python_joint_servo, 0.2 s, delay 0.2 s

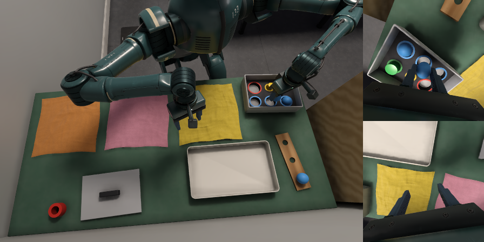R joints 116 65 -93 127 -78 95 -117, 368 -244 146, 18 0 -98, 0 -100 0, 70. L joints 104 40 -97 113 101 -88 71, 406 137 74, 0 1 -100, -1 -100 -1, 34. Torso joints 256. Base. Camera 575 -362 798, -31 14 -94, 44 90 -1
right.servo_j([2.022, 1.129, -1.628, 2.224, -1.363, 1.654, -2.046])
right.gripper.move(0.070)
left.servo_j([1.823, 0.703, -1.700, 1.965, 1.760, -1.535, 1.236])
left.gripper.move(0.034)
torso.move(0.256)
base.move(0.000, 0.000, 0.000)

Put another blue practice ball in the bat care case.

left.servo_j([1.806, 0.703, -1.709, 1.970, 1.740, -1.521, 1.240])
left.gripper.move(0.032)
